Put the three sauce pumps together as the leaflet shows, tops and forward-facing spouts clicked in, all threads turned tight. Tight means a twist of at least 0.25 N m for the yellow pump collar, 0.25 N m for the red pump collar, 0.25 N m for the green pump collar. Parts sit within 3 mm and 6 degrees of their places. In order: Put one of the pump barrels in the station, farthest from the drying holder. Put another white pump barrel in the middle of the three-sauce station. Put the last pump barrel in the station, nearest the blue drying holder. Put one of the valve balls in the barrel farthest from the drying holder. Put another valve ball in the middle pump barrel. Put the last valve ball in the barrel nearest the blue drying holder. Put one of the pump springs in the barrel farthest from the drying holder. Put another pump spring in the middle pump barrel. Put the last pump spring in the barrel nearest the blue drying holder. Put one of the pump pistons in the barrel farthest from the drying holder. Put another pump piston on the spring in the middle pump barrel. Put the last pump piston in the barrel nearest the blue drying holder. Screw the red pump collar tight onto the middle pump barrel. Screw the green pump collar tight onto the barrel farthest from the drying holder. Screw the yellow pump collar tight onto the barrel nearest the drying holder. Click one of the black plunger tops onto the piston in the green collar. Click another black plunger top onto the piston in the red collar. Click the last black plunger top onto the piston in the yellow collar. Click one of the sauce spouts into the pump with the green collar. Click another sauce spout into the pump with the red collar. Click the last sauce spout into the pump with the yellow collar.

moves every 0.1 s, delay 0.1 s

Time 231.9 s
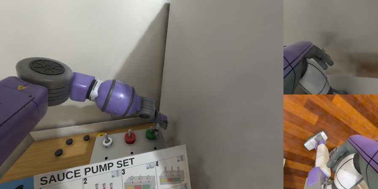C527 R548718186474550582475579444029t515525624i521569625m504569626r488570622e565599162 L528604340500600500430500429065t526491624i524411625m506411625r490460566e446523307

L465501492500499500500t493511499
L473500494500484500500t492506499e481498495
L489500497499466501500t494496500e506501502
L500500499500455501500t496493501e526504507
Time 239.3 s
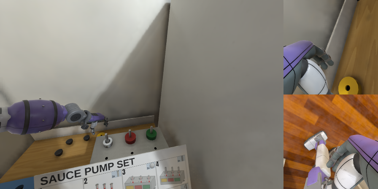C527 R548718186474551582475579444029t515525624i521569625m504569626r488570622e565599162 L438620362489599508443500418070t515496624i524411625m506410625r490460566e394539282

L500506501
hold
L500501500
hold
Lt500499500i500501500m500501500
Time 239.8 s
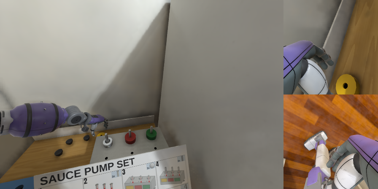C527 R548718186474551582475579444029t515525624i521569625m504569626r488570622e565599162 L438622362489599508443500418070t515496624i524411625m506410625r490460566e394541282

L500503499t500496500i499502500m500502500
L500507499t499500500i499500500m500501500
L500515499t499500500i499500500
L500523499
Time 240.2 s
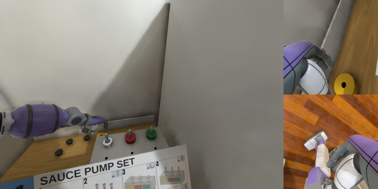C527 R548718186474551582475579444029t515525624i521569625m504569626r488570622e565599162 L438624362489599508443500418068t515494624i523412625m506411625r490460566e394542282

L500526499i501500500
L499523500
L499517500
L500511500
